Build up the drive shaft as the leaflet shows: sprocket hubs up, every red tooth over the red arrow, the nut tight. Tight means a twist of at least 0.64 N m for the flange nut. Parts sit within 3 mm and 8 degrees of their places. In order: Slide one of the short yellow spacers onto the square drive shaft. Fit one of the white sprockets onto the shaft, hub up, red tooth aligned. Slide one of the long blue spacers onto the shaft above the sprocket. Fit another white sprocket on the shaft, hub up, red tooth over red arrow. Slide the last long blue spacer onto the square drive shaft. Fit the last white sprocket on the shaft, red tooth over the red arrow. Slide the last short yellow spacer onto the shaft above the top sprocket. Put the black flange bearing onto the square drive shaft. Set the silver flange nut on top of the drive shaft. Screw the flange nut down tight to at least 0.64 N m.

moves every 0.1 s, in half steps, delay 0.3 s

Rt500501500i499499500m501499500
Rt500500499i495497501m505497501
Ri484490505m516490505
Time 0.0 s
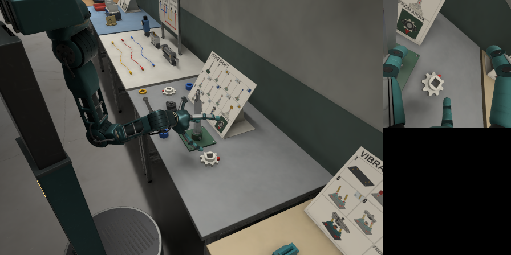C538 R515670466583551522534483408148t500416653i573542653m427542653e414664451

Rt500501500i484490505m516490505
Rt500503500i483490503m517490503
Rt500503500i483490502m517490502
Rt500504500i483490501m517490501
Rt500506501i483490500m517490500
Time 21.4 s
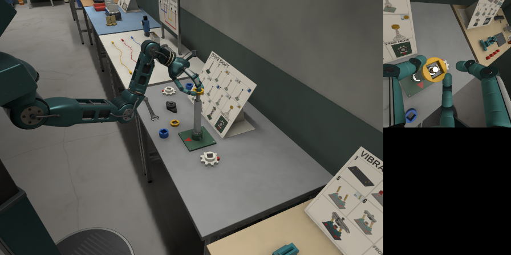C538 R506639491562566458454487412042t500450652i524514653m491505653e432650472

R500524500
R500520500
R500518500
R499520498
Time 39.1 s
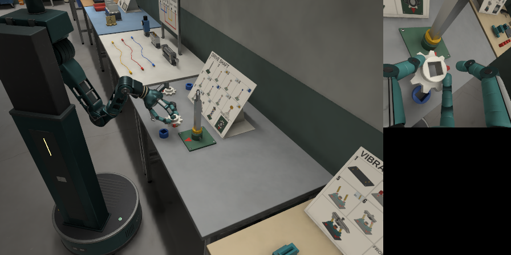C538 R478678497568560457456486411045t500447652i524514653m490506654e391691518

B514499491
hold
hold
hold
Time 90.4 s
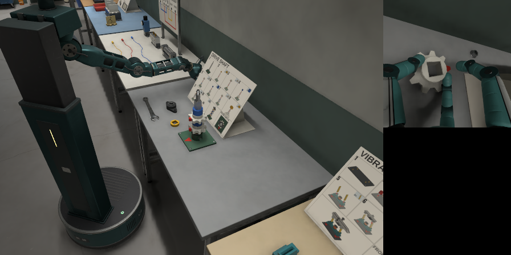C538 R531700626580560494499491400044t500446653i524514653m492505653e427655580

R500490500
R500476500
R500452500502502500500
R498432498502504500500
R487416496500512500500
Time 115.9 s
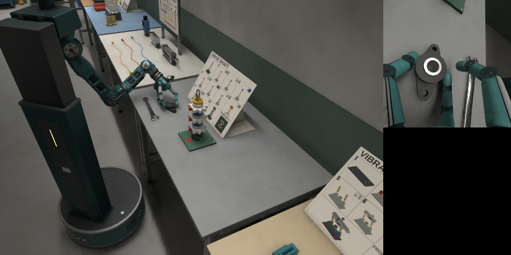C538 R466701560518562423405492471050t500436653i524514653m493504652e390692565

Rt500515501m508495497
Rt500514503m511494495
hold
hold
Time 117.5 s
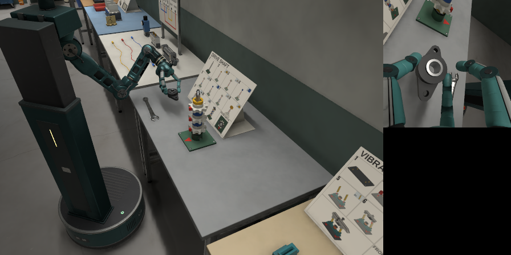C538 R472673552515562423404491474049t500440654i524514653m490506655e405683569

R537418436500502500500
R536418432500502498500
R534420431500502498500
R534420429500502498500
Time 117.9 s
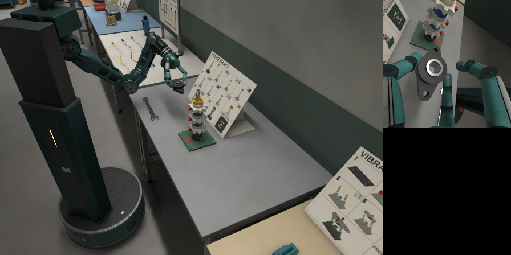C538 R480656539513562422403491477049t500440654i524514653m490506655e420672567

R535426424
R536432420
R537444416498500498500
R541456411
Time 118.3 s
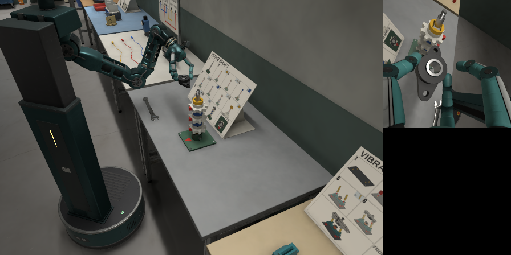C538 R487639525512562422403492479049t500440654i524514653m490506655e432660559

R543478411
R540500417
R529526446502498500500
R516542475
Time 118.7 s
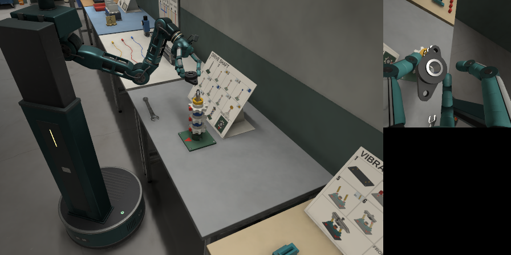C538 R496627507511561421403492479049t500441654i524514653m490506655e440648548

R505542495
R498532502
R498516502
hold
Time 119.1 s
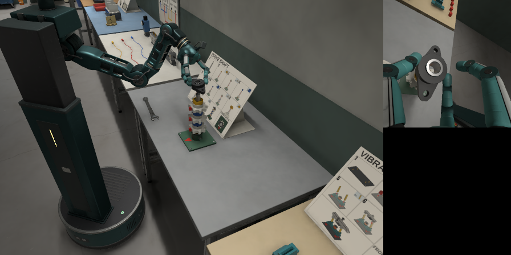C538 R502631494512562422403492479049t500441654i524514653m490506655e440648539

hold
R498498500
hold
hold
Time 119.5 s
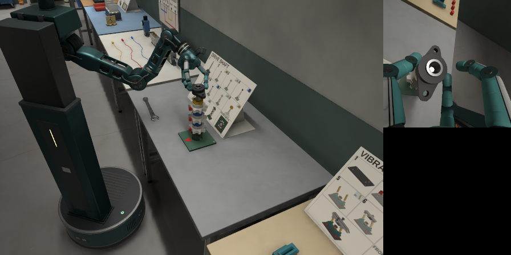C538 R502635495512561422403492479049t500441654i524514653m490506655e438651539

R498498500
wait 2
R498498502498500502500
R500498502497498507500
R500498502495496507500
R502498502495498507500
R500504502497498505500
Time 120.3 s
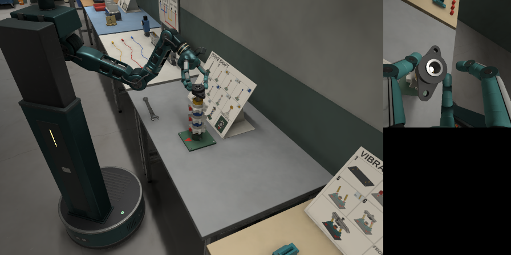C538 R502635495512561422403492479049t500441654i524514653m490506655e438651539

R500506502
R498510500500500500500
R498510500
R500510500
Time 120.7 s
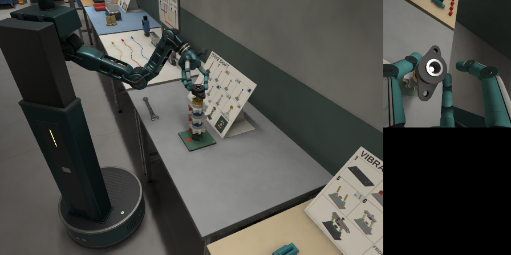C538 R502635495510560420404485478049t500441654i524514653m490506655e439650539

R500512500
R498510500
R498510500
R498512502
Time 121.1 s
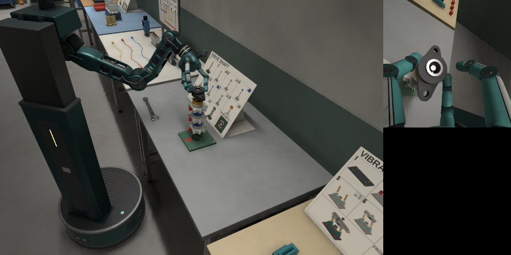C538 R502638495510559420404485477049t500441654i524514653m490506655e438652540

R498516500
R498516500
R498514500
R496506501
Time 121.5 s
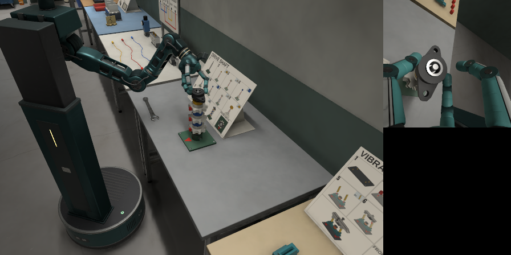C538 R502640495510559420404485477049t500441654i524514653m490506655e437654540

R492500499
hold
hold
R494498499t500488499m504498497
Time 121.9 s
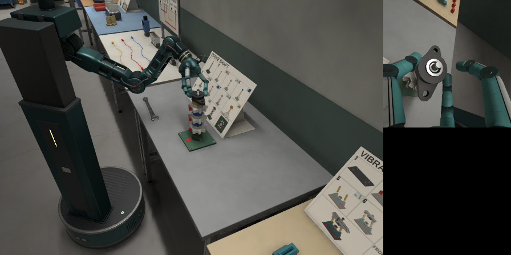C538 R502644495510559420404485477049t500440654i524514653m490506655e436656540

Rt500484498m505497496
Rt500479495m506497495
Rt500486497m505497496
Rt500494500m500500501
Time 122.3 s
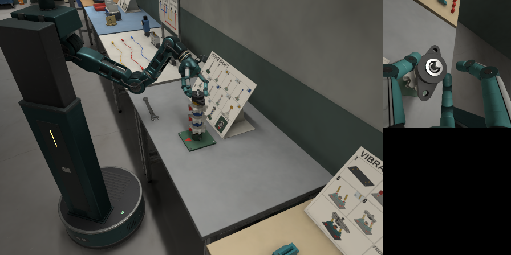C538 R502644495510559420404485477050t500438654i524514653m491505654e436656540

Rm497502503
Rt500502502m495503505
R500502500t500502501m493504505
Rm493504504
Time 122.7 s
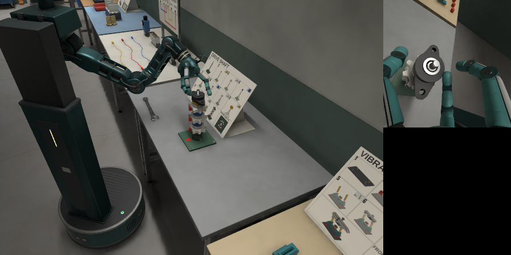C538 R501643495510559420404485477059t500418650i524514653m497502649e436656540

Rt500502500m499501500
Rt500502500m502499498
Rt500502500m504498497
R498498500
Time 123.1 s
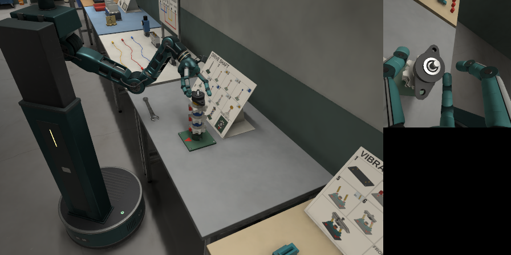C538 R501644495510559420404485477064t500419652i524514653m490506655e435656540

R495492505
R493484516
R491476540
R490468565
R487462584500496502500
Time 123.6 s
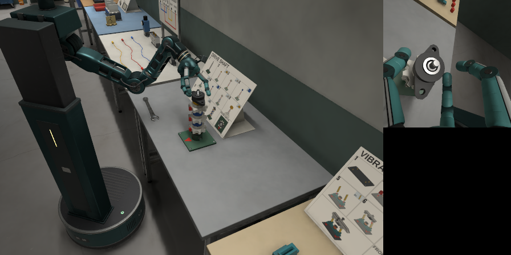C538 R501643495510559420404485477060t500422652i524514653m492504653e436656540

R486460592502492502500
R490460599505488503500
R493458603505486503500
R495462607505486503500
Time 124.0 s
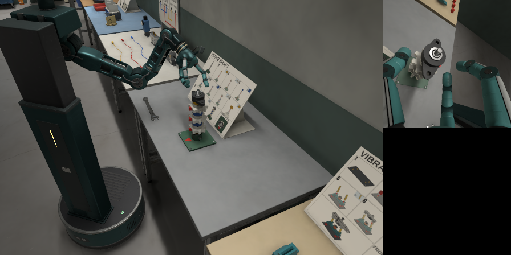C538 R499637507511560420404485476060t500422652i524514653m492504652e437653547

R495464607505486503500
R496464609505484503500
R494464609505482503500
R491464607505482503500
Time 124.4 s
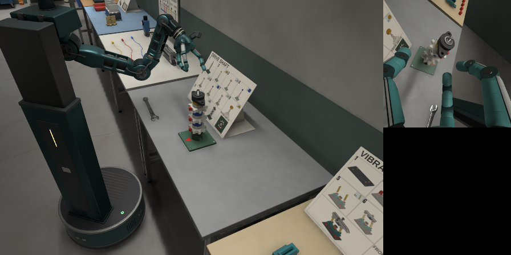C538 R498630526516562423407484468060t500422652i524514653m492504652e439647560

R491464607505484503500
R489466606505484503500
R487466606504482501500
R487466606504480501500
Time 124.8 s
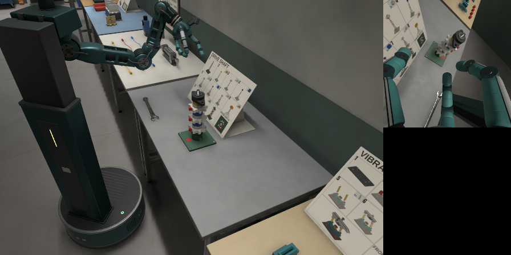C538 R496621551525565428412483455060t500422652i524514653m492504652e438639574

R485464606504480501500
R481466605505482503500
R479466606506482501500
R477466606506480501500
